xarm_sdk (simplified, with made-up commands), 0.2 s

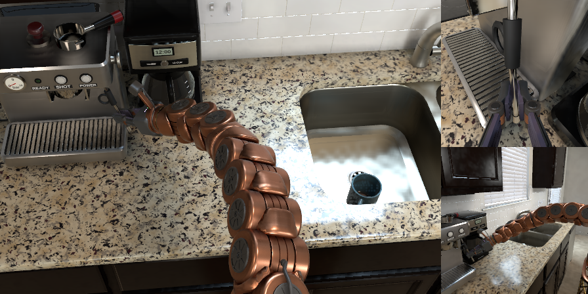R 449 -732 120, 73 -52 -44, -56 -83 5, 7. Camera 275 190 1139, -5 -62 -78, -100 8 0
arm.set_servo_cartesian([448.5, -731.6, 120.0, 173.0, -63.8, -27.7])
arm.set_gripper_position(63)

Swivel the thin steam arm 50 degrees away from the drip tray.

arm.set_servo_cartesian([451.0, -729.1, 119.9, 177.0, -64.2, -32.4])
arm.set_gripper_position(42)
